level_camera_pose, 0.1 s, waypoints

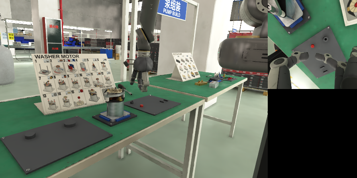R 53 235 921, 0 100 -1, -20 1 98, 18, tips 0 -23 158, 30 125 157, 0 18 160, -30 120 162. Base. Camera 328, 1 24 97, 100 -5 0
R513559480500600499480501598018t500500500i500500500m500500500r500500500 B500500500

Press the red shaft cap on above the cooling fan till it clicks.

R514569481500600500479500598009t500505497i500497502m500492496r500502498
